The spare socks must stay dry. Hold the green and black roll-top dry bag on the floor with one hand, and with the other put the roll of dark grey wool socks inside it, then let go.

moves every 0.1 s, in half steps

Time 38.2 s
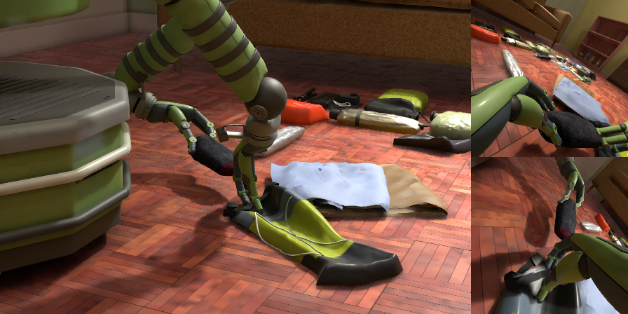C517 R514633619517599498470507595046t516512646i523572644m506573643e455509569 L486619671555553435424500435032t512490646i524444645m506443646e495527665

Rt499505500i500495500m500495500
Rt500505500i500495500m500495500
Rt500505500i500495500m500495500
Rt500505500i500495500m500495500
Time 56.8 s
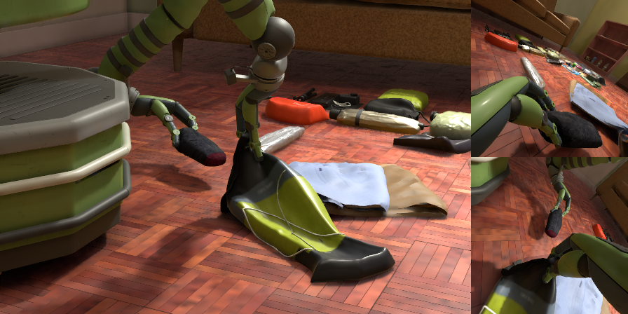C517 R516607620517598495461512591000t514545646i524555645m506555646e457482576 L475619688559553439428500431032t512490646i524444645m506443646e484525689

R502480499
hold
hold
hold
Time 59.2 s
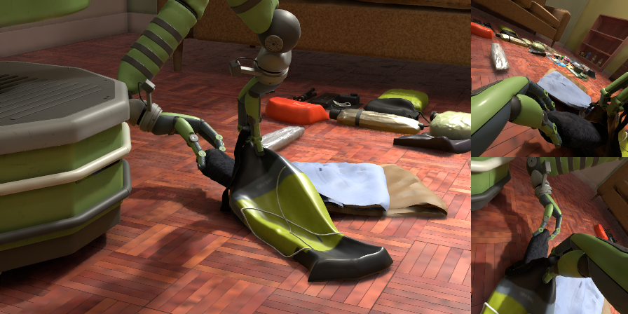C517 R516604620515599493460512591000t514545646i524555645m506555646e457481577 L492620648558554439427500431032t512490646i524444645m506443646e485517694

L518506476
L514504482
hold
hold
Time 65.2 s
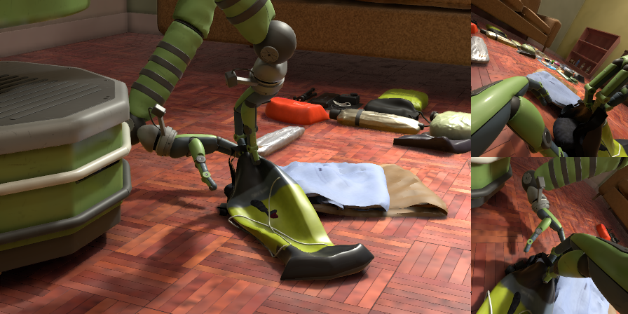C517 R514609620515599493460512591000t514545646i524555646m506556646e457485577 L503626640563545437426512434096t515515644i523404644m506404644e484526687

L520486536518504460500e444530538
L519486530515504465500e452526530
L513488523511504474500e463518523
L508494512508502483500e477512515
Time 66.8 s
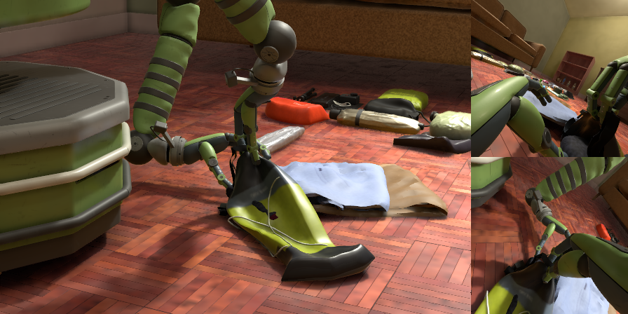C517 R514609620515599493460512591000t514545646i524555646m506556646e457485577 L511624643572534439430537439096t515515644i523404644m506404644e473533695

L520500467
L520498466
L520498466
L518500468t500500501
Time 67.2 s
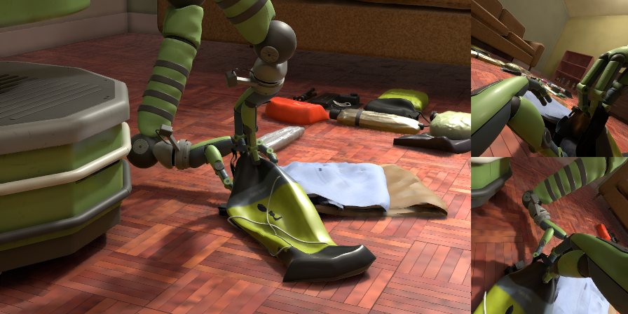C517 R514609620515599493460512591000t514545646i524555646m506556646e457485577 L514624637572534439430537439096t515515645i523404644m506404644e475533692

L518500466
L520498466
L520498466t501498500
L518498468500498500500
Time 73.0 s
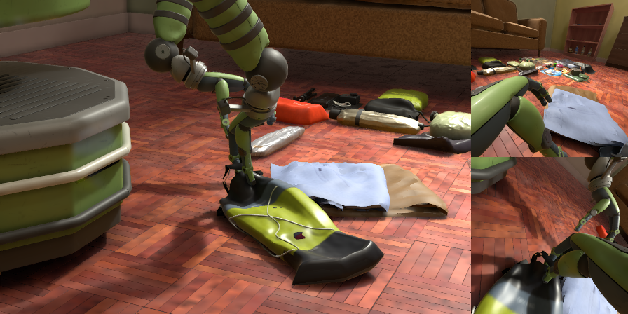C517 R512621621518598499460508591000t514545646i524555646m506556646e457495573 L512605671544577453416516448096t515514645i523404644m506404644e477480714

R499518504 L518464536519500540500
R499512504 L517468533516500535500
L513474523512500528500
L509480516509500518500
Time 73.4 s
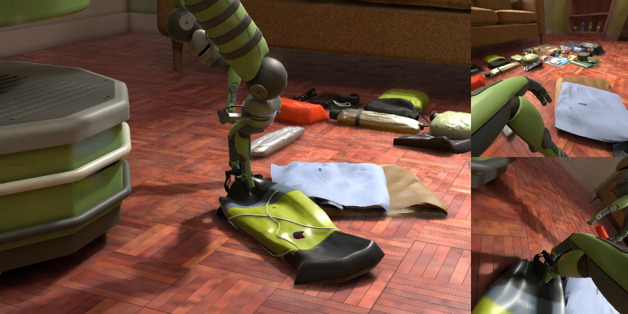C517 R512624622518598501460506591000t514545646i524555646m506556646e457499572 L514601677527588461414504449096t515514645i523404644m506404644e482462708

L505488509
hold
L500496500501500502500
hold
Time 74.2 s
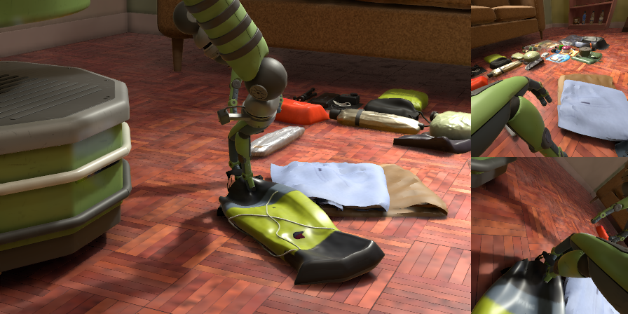C517 R512624622518598501460506591000t514545646i524555646m506556646e457499572 L515599679521591463414500449096t515514645i523404644m506404644e483458706

Ri499509499m500510498
Rt499496503i500511499m500509499
Rt499495503
Rt499494502
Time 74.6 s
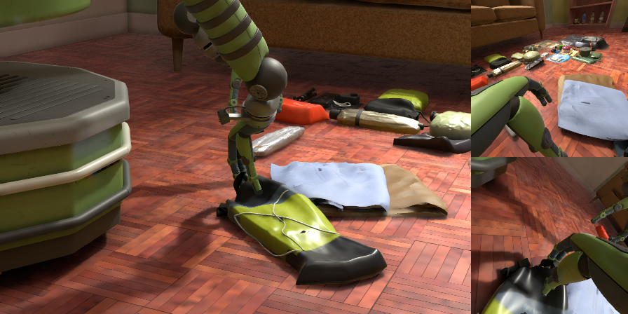C517 R512624622518598501460506591031t510524649i523570644m506571643e457499572 L515599679521591463414500449096t515514645i523404644m506404644e483458706

Rt498488500
Rt498486499
Rt498485498
Rt498485498
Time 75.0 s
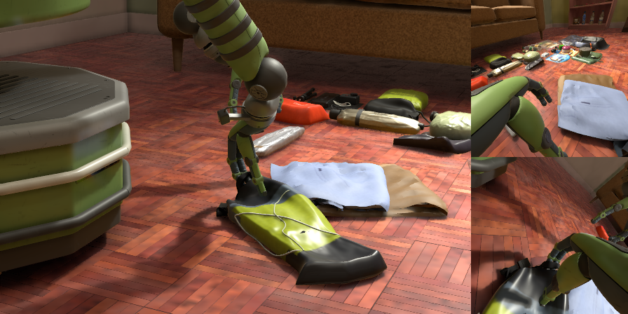C517 R512624622518598501460506591051t507506649i523572644m506572643e457499572 L515599679521591463414500449096t515514645i523404644m506404644e483458706

Rt498486497
Rt498485497
Rt498484495
Rt498486496
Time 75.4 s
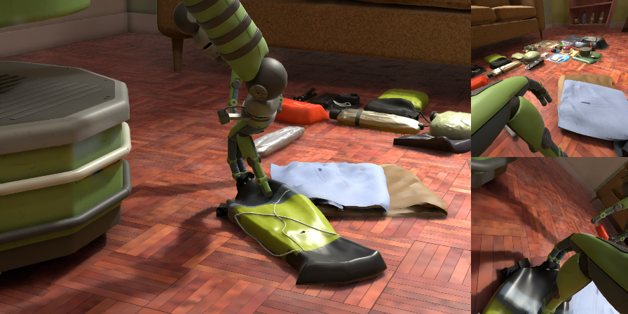C517 R512624622518598501460506591069t504487645i523572644m506572643e457499572 L515599679521591463414500449096t515514645i523404644m506404644e483458706

Rt498487495 Lt500502498i500498500m500498500
R495498505 L499498498504500501500
R491498513 L501496498509502504500m500498500
R484496525t500499500 L502494493517502510500
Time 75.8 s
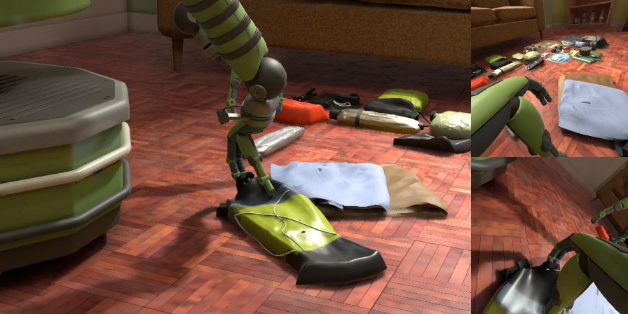C517 R512624623518598501460506591082t502474640i523572644m506572643e456499572 L515600679521591465414500449099t515516643i523402644m506402644e484458705

R480488533 L504492491525502514500
R479464529 L507492488530502519500
R484436517 L507492488537502521500
R490414492502502499500 L508490485539502522500
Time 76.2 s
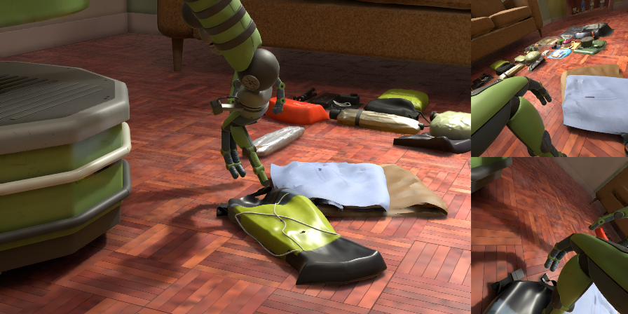C517 R509621627518598501460506591082t502475640i523572644m506572643e456492576 L515599678513597478413500450099t515516643i523402644m506402644e492453694

R490410465501506502500 L506490486539502522500
R489424430501514504500 L506492486539502522500
R485442400502520506500e535400426 L506494484539502522500
R483458378502526508500 L508494483540502524500
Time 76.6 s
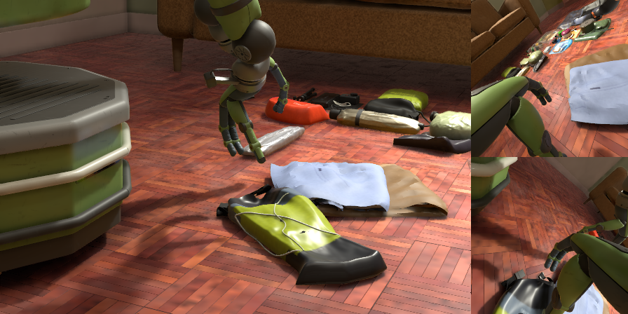C517 R507607620518598501465505593082t502474640i523572644m506572643e460472570 L516598677500600501413501451099t515516643i523402644m506402644e502449675

R483466370502528508500 L506494486539502522500
R482470366502528508500 L506492486537502521500
R483470364502528508500 L505494488532502518500
R483470364502528508500 L504496491525500514500
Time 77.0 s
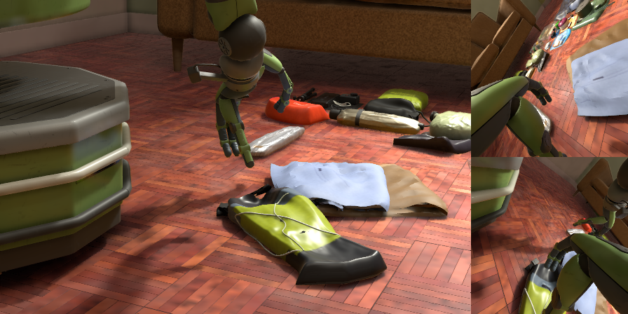C517 R503600595513599500482502598082t502474640i523572644m506572643e466460550 L516597675486596526412500453099t515516643i523402644m506402644e508449655

R483470364502528508500 L502498493517500508500
R481472364502528508500 L503498487509500504500
R483474364502526508500 L503498474
R485478363502526506500 L505500451
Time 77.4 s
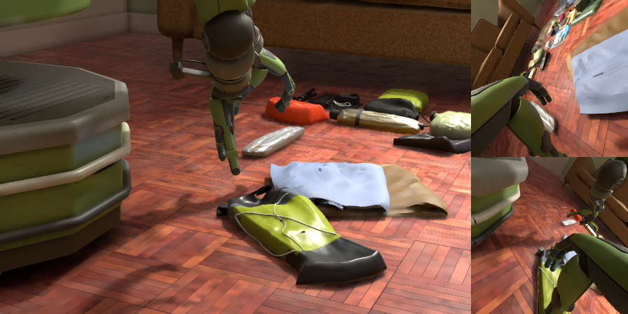C517 R499596571509600500499500600082t502474640i523572644m506572643e467452531 L516597674483593533412501453099t515516643i523402644m506402644e509450647

R484480361502524506500 L507502428
R484484361501524504500 L512504401
R486484361501522504500 L514504384e504510426
R486486361501522504500 L513506376
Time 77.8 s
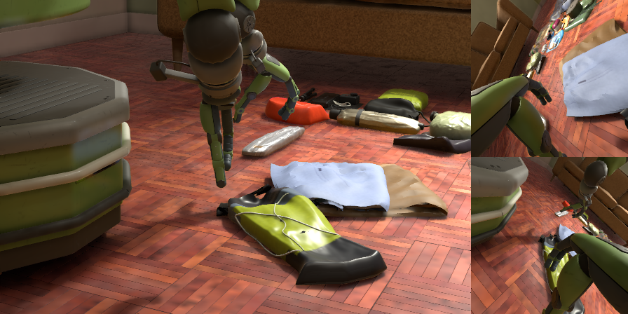C517 R496593546506600500514499599082t502474640i523572644m506572643e465447513 L518598658483593533412501453099t515516643i523402644m506402644e510451636

R486486361501522504500 L512504372
R486486361501522504500 L514506372
R486486361501522504500 L514504372
R489486362501522504500 L514506372
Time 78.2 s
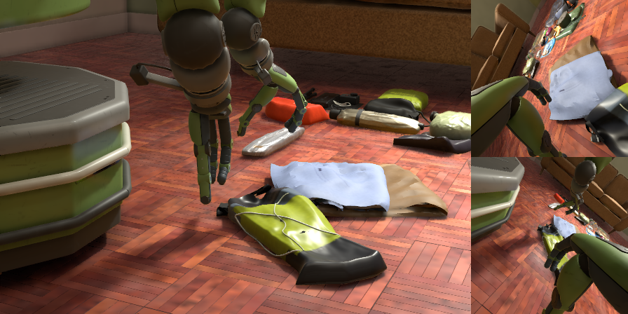C517 R494591525504600500525499597082t502474640i523572644m506572643e460445500 L520599639483593533412501453099t515516643i523402644m506402644e509453621

R489486362499524504500 L514504372
R487486364499522504500 L514506372e490520432
R486486375501520504500 L514506372e489524437
R489490399501516502500 L515508373
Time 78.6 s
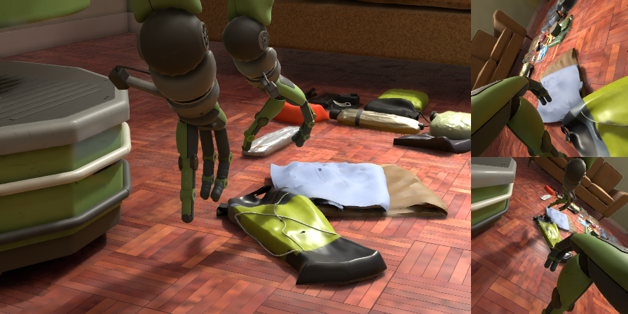C517 R491588499501600500540499592082t502474640i523572644m506572643e456444489 L522600613483593534412501453099t515516643i523402644m506402644e507456609

R493492429501512502500 L516508377
R496496462 L520510391
L519512410
L517512435
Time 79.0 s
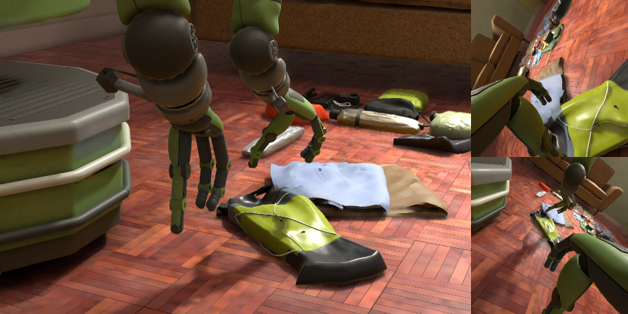C517 R490588489500600501544499590082t502474640i523572644m506572643e454444485 L525602594482593534412501453099t515516643i523402644m506402644e505462599

R500498500 L514510459
L507506479
L504502491
hold
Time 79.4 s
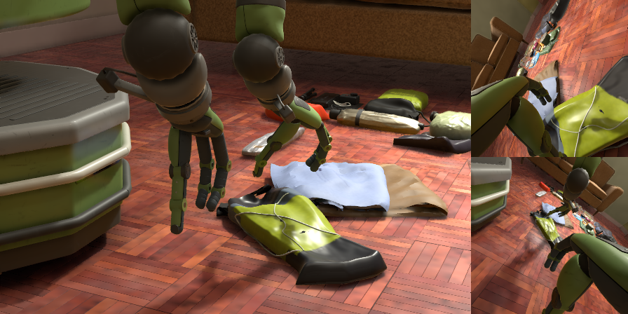C517 R490588489500600501545499590082t502474640i523572644m506572643e454444485 L527604588483593534412501452099t515516643i523402644m506402644e504465596

hold
L500498500
L500500500
L501512504500502500500
L500530508501506502500
L500554516502510501500
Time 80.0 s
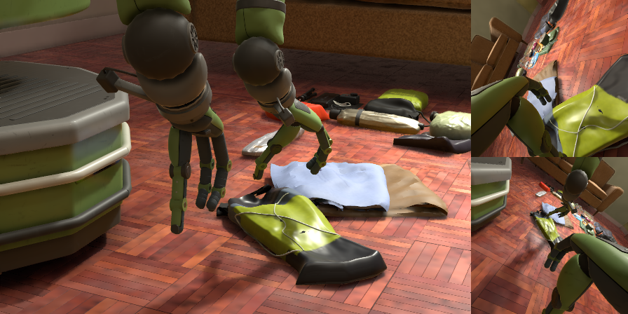C517 R490587489500600501544499590082t502474640i523572644m506572643e454444485 L527606589483593534411500454099t515516643i523402644m506402644e504466596

L502572522503512503500
L500578523502512501500
L501572520502508501500
L498560515
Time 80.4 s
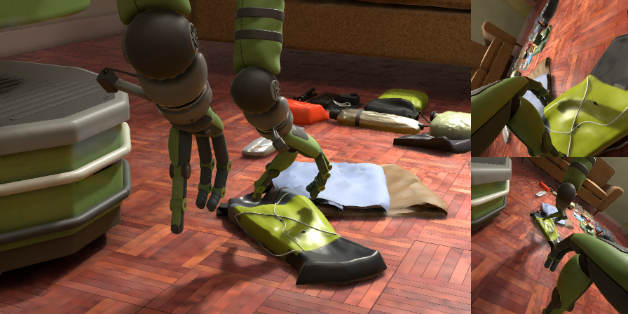C517 R490588489500600501544499590082t502474640i523572644m506572643e454444485 L527617592483592536409500459099t515516643i523402644m506402644e504477595

L497550511
L496542507
L496536507
L498528507
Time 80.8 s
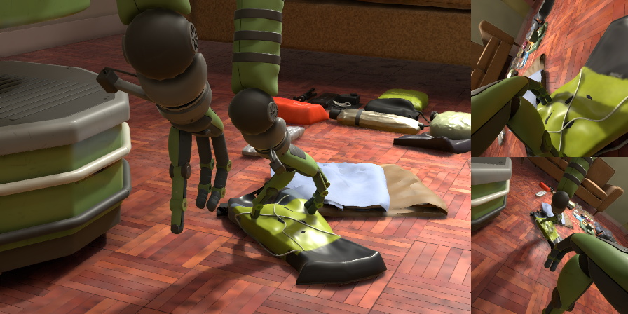C517 R490587489500600501544499590082t502474640i523572644m506572643e454444485 L527626594484591537408500460099t515516643i523402644m506402644e504485595

L497520505
hold
hold
hold
Lt501498502i500503500m500503500
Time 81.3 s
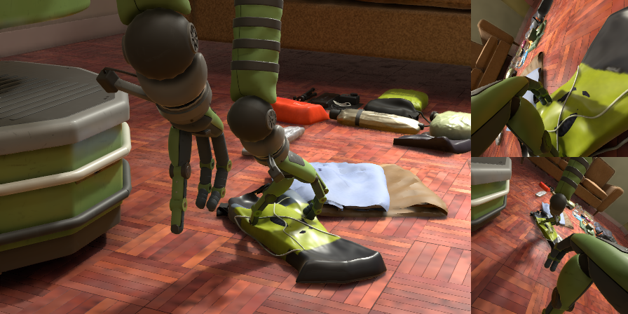C517 R490587489500600501544499590082t502474640i523572644m506572643e454444485 L526630595484591537408500460100t515516643i523402644m506402644e503488595

Lt500494503i500509500m500509500
Lt500488501i500512500m500512500
Lt500488500i500512500m500512500
Li500512500m500512500
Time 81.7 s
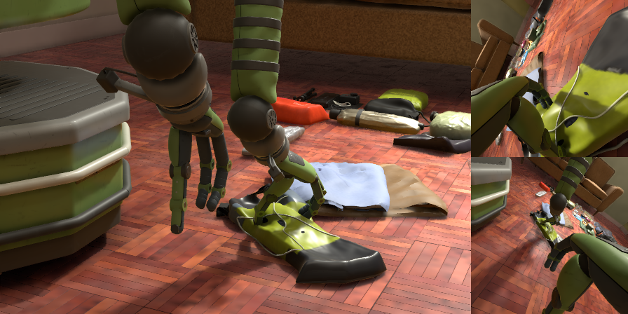C517 R490588489500600501544499590082t502474640i523572644m506572643e454444485 L526630595484591537408500460077t515505645i523414644m506414644e503488595

Li500512500m500512500
Li500511500m500511500
Lt501494499i500505500m500506500
Lt501492501i500506499m500504499
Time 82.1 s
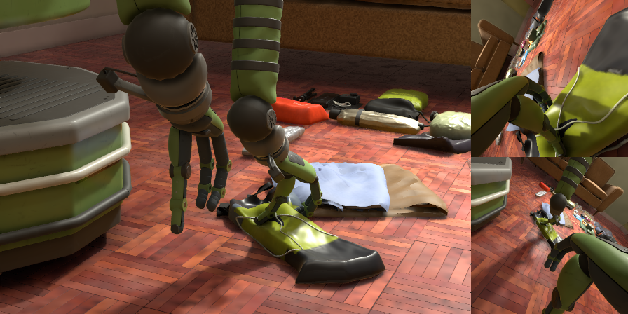C517 R490587489500600501544499590082t502474640i523572644m506572643e454444485 L526630595484591537408500460065t514505644i523424644m506426644e503488595

Lt500488502
Lt500499500i500502499
Lt501486503i499512497m500507498
Lt502471504i498522495m499513497
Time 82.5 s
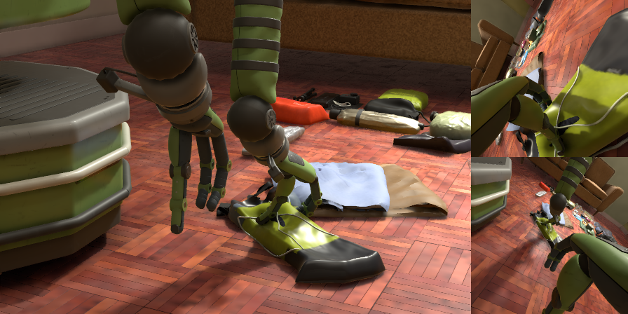C517 R490588489500600501544499590082t502474640i523572644m506572643e454444485 L526630595484591537408500460060t514501645i523425644m506428644e503488595

Lt502460503i498526493m499515496
Lt502462501i498523493m500513496
Lt503466500i498522493m500512496
Lt503475501i498518495m500510498
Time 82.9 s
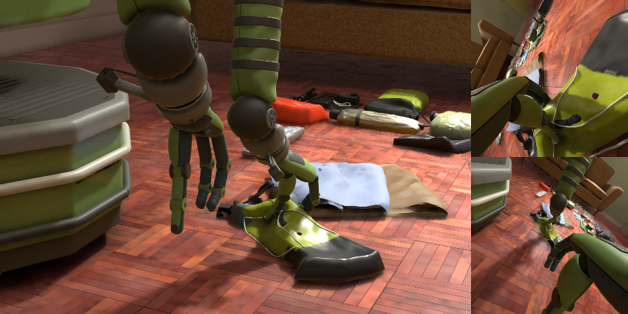C517 R490588489500600501544499590082t502474640i523572644m506572643e454444485 L526629594484591537408500460036t512487647i523435642m506437642e503487595

Lt503483501i499514497m500508499
Lt503490500i499510498m500506499
Lt503494500i500508498m500505499
Lt503496501i500506499m500504500
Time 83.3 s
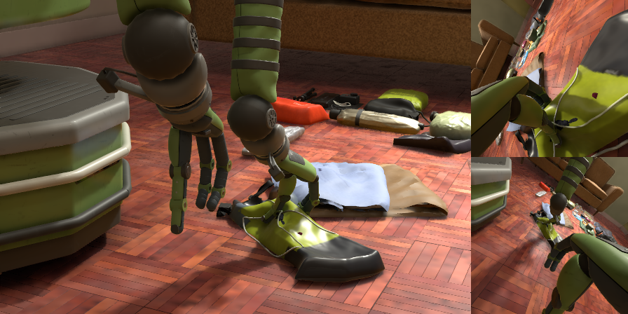C517 R490588489500600501544499590082t502474640i523572644m506572643e454444485 L527629595484591537408500460040t513491646i523435644m506437643e503487595

Lt502496501
L500504500t502497501i500504500m500503500
L502504501500496500500
L509504504500490500500t502496500
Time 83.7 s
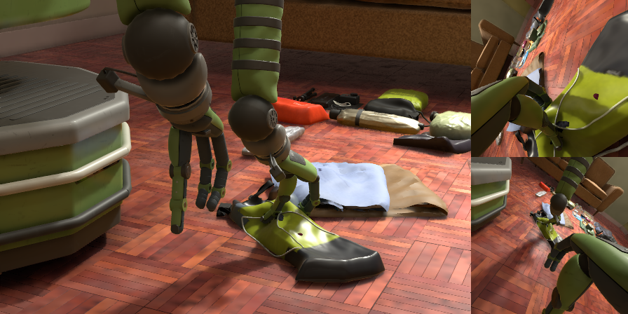C517 R490588489500600501544499590082t502474640i523572644m506572643e454444485 L527629595484591537409500459044t513494646i523434644m507437645e503487595

L521506507500480500500t502496501i500504499
L532508510500472500500t502496501i500503499
L539508514500466500500t502496500m499502499
L541508520500466500500t502495501
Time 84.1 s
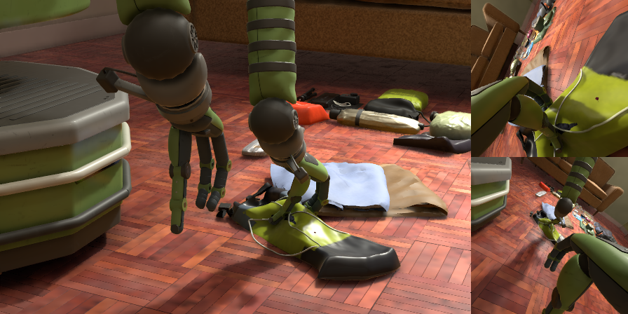C517 R490587489500600501545499590082t502474640i523572644m506572643e454444485 L532630596478591534417500445046t512497645i523435644m506438644e505490598

L539508529500470500500
L533508538500476500500
L527508551500484500500
L518508557
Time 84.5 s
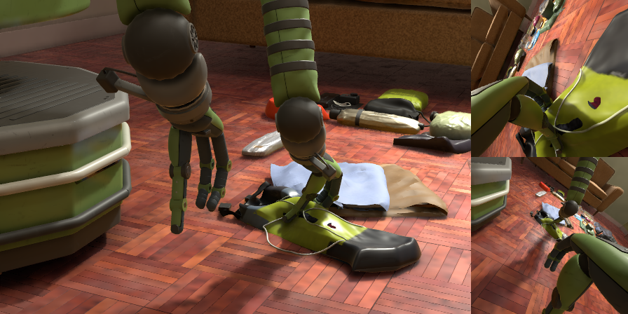C517 R490587489500600501544499590082t502474640i523572644m506572643e454444485 L537630602473591531424500434047t512498645i523435644m506438644e506494604

L509508564500500500500
L503506563500508500500
L495506566502516499500
L487506566501522498500
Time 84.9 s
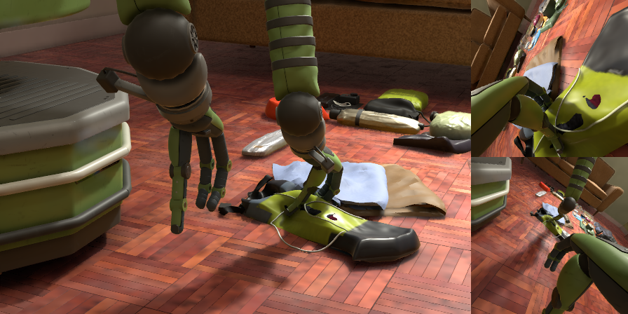C517 R490588489500600501544499590082t502474640i523572644m506572643e454444485 L539630612475591532421499439047t514499645i524435644m506438644e508491609

L483506567501524498500
L480506564500526500500
L481506559500524500500
L485506550502520499500
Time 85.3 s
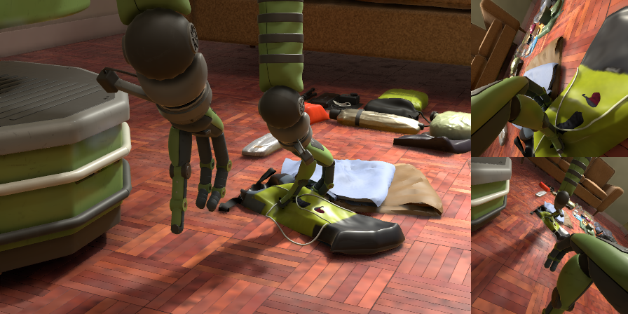C517 R490588489500600501544499590082t502474640i523572644m506572643e454444485 L536630622480592535413500451047t514499645i524435644m506438644e510487611

L488508539502514499500
L490508525502510499500
hold
L496506509
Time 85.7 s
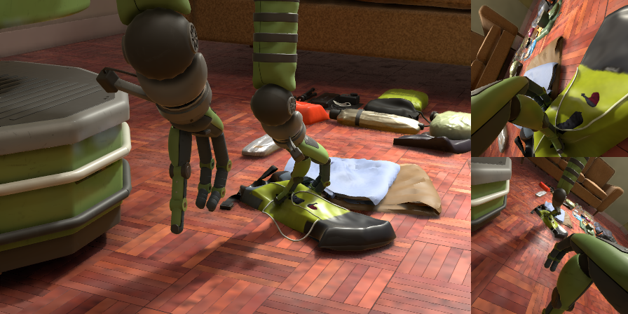C517 R490587489500600501544499590082t502474640i523572644m506572643e454444485 L535630625482592536411500455047t514499645i524435644m506438644e510486612

hold
hold
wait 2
L495506512500504500500
L491508519500510500500
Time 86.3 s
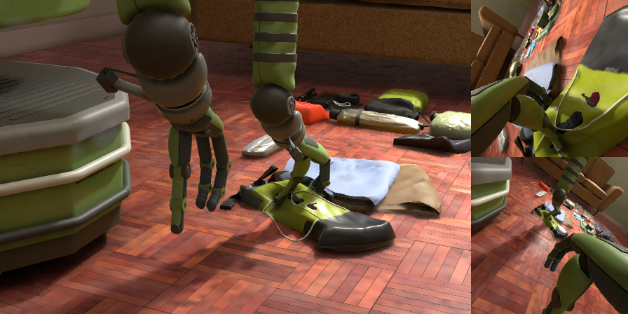C517 R490587489500600501544499590082t502474640i523572644m506572643e454444485 L535630626482592536410500457047t514499645i524435644m506438644e510485612

L485508535500520500500
L480508547502528499500
L473508559502536499500
L469508567501540502500t501493501
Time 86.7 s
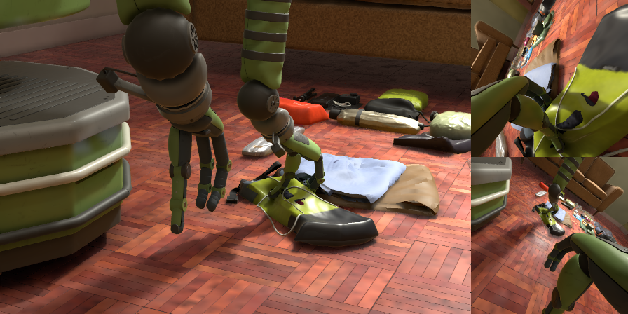C517 R490587489500600501544499590082t502474640i523572644m506572643e454444485 L533630633489591539404500472047t514498645i524435644m506438644e510484613

L468508571501544502500
L469508575501544502500
L475510575500546500500
L480508576500546500500
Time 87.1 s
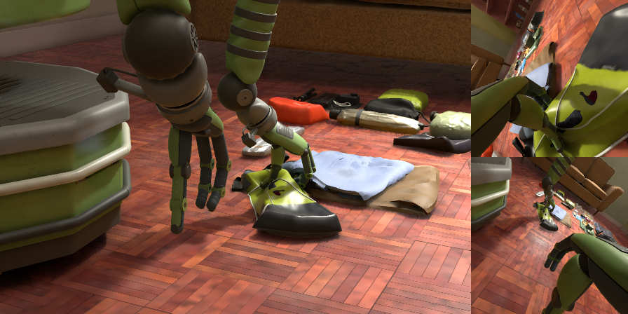C517 R490587489500600501544499590082t502474640i523572644m506572643e454444485 L529630645499591541400500499047t514498645i524435644m506438644e512484620

L484508577500546500500
L488508576500546500500
L491510571500544500500
L493508564500540500500
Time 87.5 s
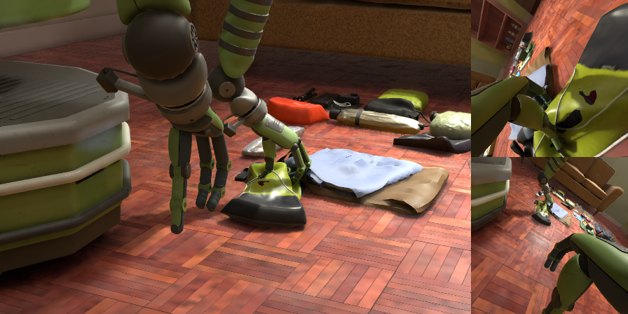C517 R490587489500600501544499590082t502474640i523572644m506572643e454444485 L529630657510591540403500525047t514497645i524435644m506438644e513486630

L494508552500530500500
L494508537500520500500
L496508522500512500500
L497508513
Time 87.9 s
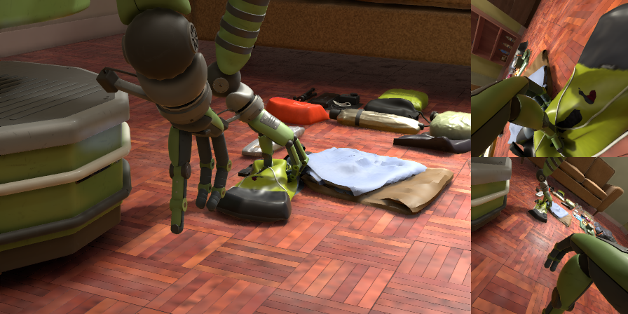C517 R490587489500600501544499590082t502474640i523572644m506572643e454444485 L528630662515591538407500537046t515497645i524434644m506437644e513487636

hold
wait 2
L500508506
L503508512
L509508518500502500500
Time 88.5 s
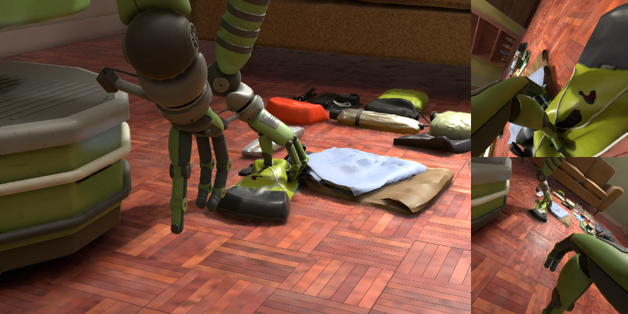C517 R490587489500600501544499590082t502474640i523572644m506572643e454444485 L528630663515591538407500537046t515497645i524434644m506437644e513487637

L519510530500506500500
L530510541500510500500
L540510553500512500500
L544510562499512498500
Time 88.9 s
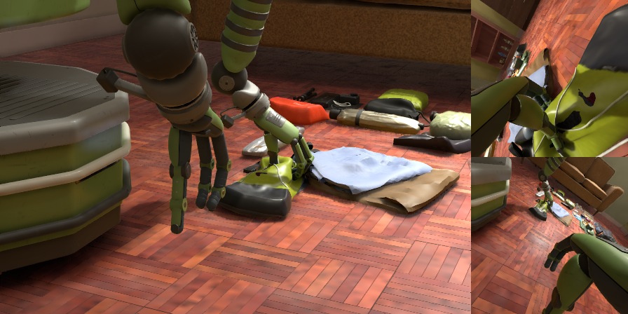C517 R490587489500600501544499590082t502474640i523572644m506572643e454444485 L533631668516591537409499542047t514497645i524434644m506438644e513487641

L544510571499510498500
L541510574501508498500
L538510577
L536510577501504498500
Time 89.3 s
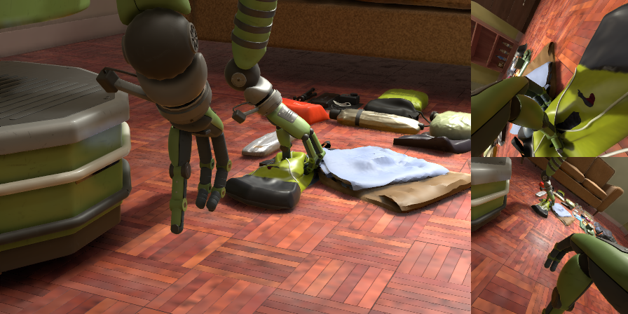C517 R490587489500600501545499590082t502474640i523572644m506572643e454444485 L540631679519591537411500546047t514497645i524434644m506437644e512488649

L534510578
L535510580502502499500
L533510580
L533510580502500499500
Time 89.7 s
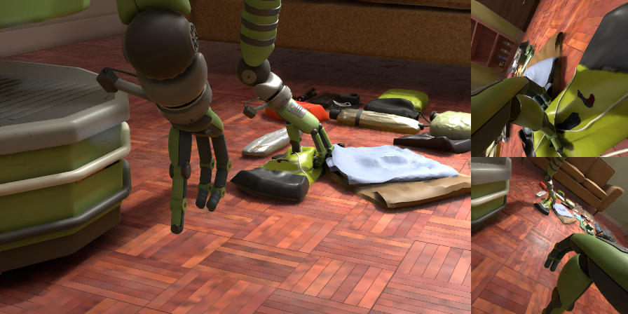C517 R490587489500600501544499590082t502474640i523572644m506572643e454444485 L547631691519591537412499547047t514497645i524434644m506437644e511489657

L531510581501498498500
L530510579
L527510574501498498500
L524510566
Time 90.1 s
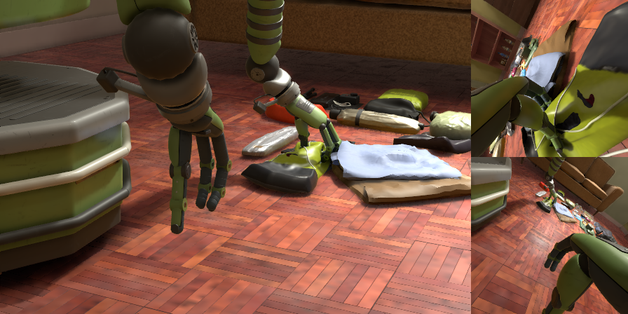C517 R490587489500600501544499590082t502474640i523572644m506572643e454444485 L553631704520591538412500547047t513497645i524434644m506437644e508492665

L518510549502498499500
L512510536
L504510522
hold
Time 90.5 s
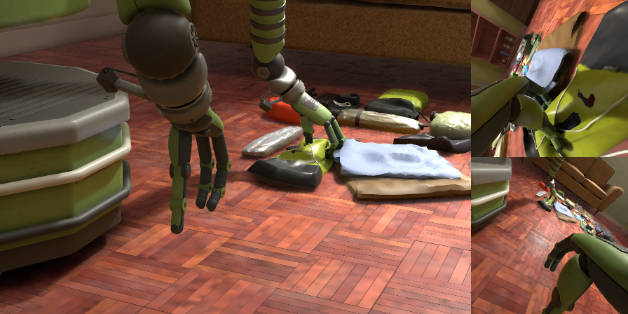C517 R490587489500600501544499590082t502474640i523572644m506572643e454444485 L556631710520590538411500546047t513497645i524434644m506437644e507493669

hold
hold
hold
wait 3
L501510510502500499500
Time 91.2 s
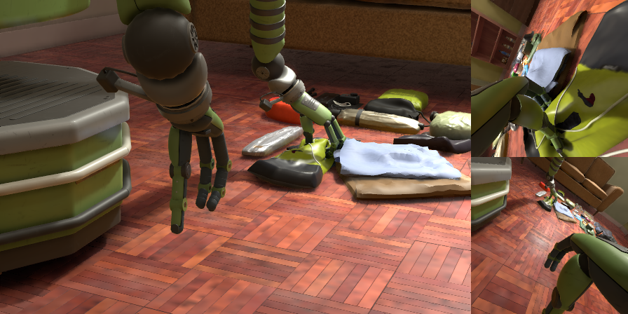C517 R490587489500600501544499590082t502474640i523572644m506572643e454444485 L556631711520590538411500546047t513497645i524434644m506437644e507493669

L503510518
L508510529502498499500
L513510540502498499500
L519510553503496497500
